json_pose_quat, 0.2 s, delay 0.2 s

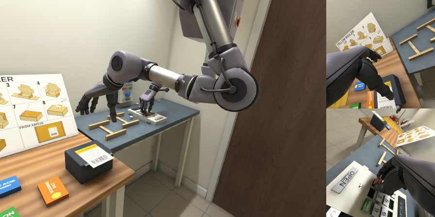R 327 -161 56, 0 -1 -100, 21 98 -1, 20, tips 15 29 125, 22 64 126, 5 64 126, -12 42 57, -28 39 52. L 260 300 188, 0 0 -100, -100 0 0, 96, tips 15 12 123, 26 -105 124, 5 -106 125, -16 -106 122, -40 -102 103. Base. Camera -168 744 443, 37 -87 -32, -89 -43 13
{"right": {"position": [0.327, -0.161, 0.056], "rotation": [0.002, 0.105, 0.994, -0.003], "gripper": 0.020, "thumb": [0.015, 0.029, 0.125], "index": [0.022, 0.064, 0.126], "middle": [0.005, 0.064, 0.126], "ring": [-0.012, 0.042, 0.057], "little": [-0.028, 0.039, 0.052]}, "left": {"position": [0.260, 0.300, 0.188], "rotation": [0.000, -0.707, 0.707, 0.000], "gripper": 0.096, "thumb": [0.015, 0.012, 0.123], "index": [0.026, -0.105, 0.124], "middle": [0.005, -0.106, 0.125], "ring": [-0.016, -0.106, 0.122], "little": [-0.040, -0.102, 0.103]}, "base": [0.000, 0.000, 0.000]}

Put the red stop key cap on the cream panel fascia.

{"right": {"position": [0.327, -0.161, 0.052], "rotation": [0.001, 0.106, 0.994, -0.002], "gripper": 0.005, "thumb": [0.016, 0.038, 0.123], "index": [0.022, 0.059, 0.124], "middle": [0.005, 0.060, 0.124], "little": [-0.027, 0.039, 0.052]}}
